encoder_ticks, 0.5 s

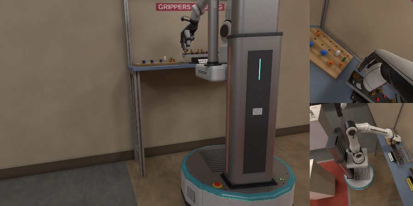R joints -17 -9 130 -15 21 5, 545 156 973, 8 -1 -100, 96 25 8, 14, tips 31 40 177, 30 94 178, 7 57 91, -14 53 84, -30 53 77. Torso joints 456. Base. Camera -1203 552 934, 97 -7 -21, -9 -100 -5
1855,1946,3527,1877,2284,2101,14,31,40,177,30,94,178,7,57,91,-14,53,84,-30,53,77,456,0,0,2048

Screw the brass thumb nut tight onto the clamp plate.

1937,1981,3487,2330,2369,1452,14,31,40,177,30,94,178,7,57,91,-14,54,83,-29,54,77,456,0,0,2048
